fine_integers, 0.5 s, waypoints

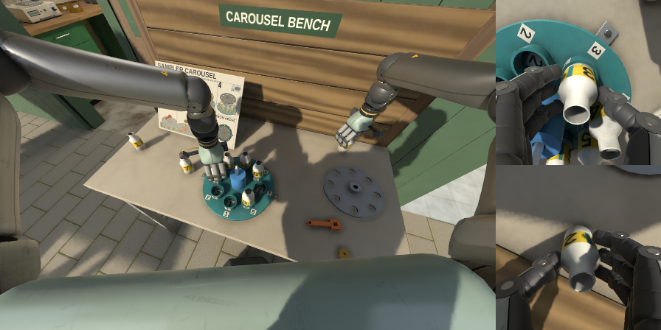R 612 -470 58, 1 1 -100, -29 96 1, 37, tips 0 -26 144, 23 24 146, 0 28 147, -23 24 146. L 479 91 72, -3 -1 -100, 99 17 -3, 44, tips 0 30 145, 23 -26 146, 0 -32 147, -23 -24 146. Base. Camera 129 -6 586, 58 -3 -81, -6 -100 0
61178,-47049,5829,-4624,31007,142,3658,0,-2581,14420,2303,2395,14555,0,2847,14668,-2303,2399,14569,47924,9050,7240,-20187,-23884,436,4433,0,2987,14508,2303,-2641,14613,0,-3215,14734,-2303,-2422,14574,0,0,0

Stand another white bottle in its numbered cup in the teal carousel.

59340,-42029,11985,-4622,31003,142,2159,0,-1695,14206,2303,1904,14548,0,1694,14476,-2303,1885,14562,48948,11236,13476,-18813,-25001,262,5452,0,3696,14466,2303,-3482,14615,0,-3469,14706,-2303,-3454,14678,5,8,1
